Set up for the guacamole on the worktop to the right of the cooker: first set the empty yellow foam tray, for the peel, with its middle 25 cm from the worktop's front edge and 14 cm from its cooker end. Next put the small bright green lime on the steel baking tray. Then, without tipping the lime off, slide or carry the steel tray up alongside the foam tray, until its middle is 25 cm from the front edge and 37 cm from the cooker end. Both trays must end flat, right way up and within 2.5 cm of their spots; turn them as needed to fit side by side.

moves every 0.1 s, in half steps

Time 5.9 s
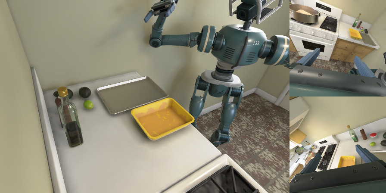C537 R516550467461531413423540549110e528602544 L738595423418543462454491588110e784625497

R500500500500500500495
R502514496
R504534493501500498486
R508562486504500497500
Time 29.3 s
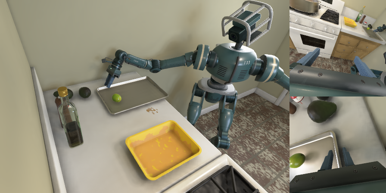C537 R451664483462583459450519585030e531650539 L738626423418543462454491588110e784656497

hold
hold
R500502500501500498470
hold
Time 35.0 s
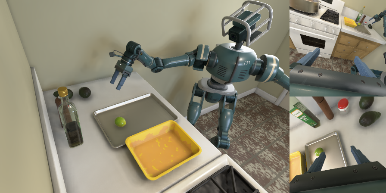C537 R470632439460583461454519587080e530631508 L738626423418543462454491588110e784656497

R504492502
hold
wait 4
R501500498
hold
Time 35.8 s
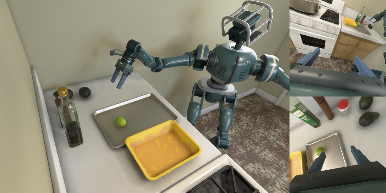C537 R471631439460583461454519587080e530631508 L738626423418543462454491588110e784656497

hold
hold
hold
hold
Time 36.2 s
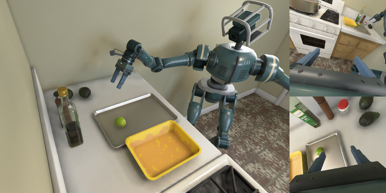C537 R471631439460583461454519587080e530631508 L738626423418543462454491588110e784656497

hold
hold
hold
hold
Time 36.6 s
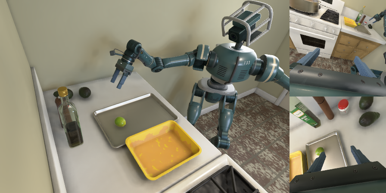C537 R471631439460583461454519587080e530631508 L738626423418543462454491588110e784656497

done
